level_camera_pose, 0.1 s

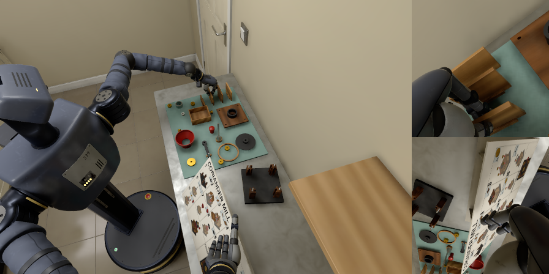R 26 645 147, 17 24 96, -10 97 -23, 96, tips 15 -12 123, 21 106 124, 4 106 125, -13 107 122, -28 104 102. L -35 951 980, 1 100 0, -94 1 -33, 2, tips 15 -34 125, 24 -49 125, 5 -51 125, -10 -40 59, -21 -39 54. Base. Camera 1019, -6 82 57, 100 7 0
R507661287517524596490597477096t500500500i500500500m500500500r500500500l500500500 L491738495501600500406501467002t500500500i500500500m500500500r500500500l500500500 B500500500

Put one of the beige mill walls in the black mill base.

R506661287 L491737495500600500406500467000t503477491i497508496m500507496r500499498l500500499
